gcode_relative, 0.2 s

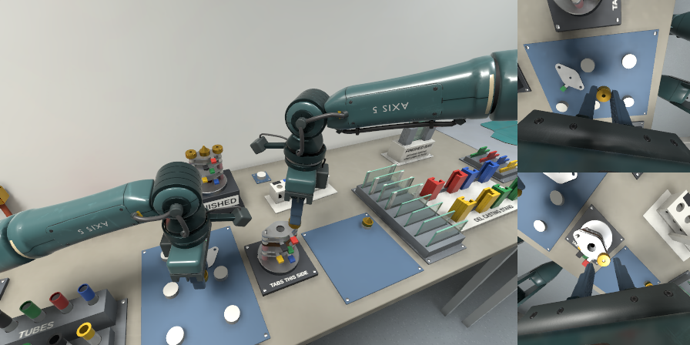R 464 -79 145, -1 0 -100, 98 -22 -1, 35. L 366 107 79, 0 0 -100, -100 -3 0, 25. Base. Head 0 37. Camera 116 0 505, 80 0 -60, -1 -100 0

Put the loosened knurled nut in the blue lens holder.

T1 G91 G1 X0.5 Y0.3 Z-0.9
T2 G91 G1 X0.2 Y0.8 Z-33.9 A0.1 B0.0 C0.5 S21.0
